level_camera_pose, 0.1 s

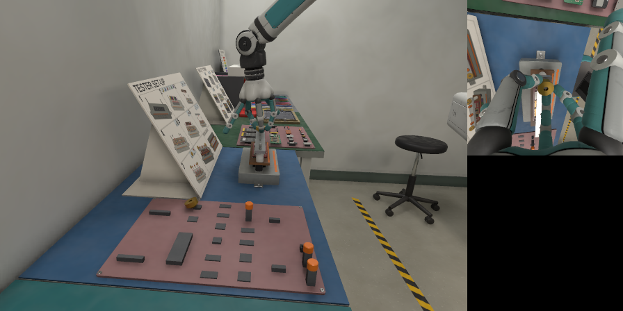R 88 214 919, 15 99 5, 58 -5 -81, 26, tips 0 -21 147, 112 -36 130, 15 16 150, -10 18 148, -108 -35 133. Camera 322, 1 32 95, 100 -2 0
R522554480515599505558495419026t500500500i500500500m500500500r500500500l500500500

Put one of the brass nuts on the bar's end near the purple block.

R522554480515599506561495421026m500501499r501500500l498500499
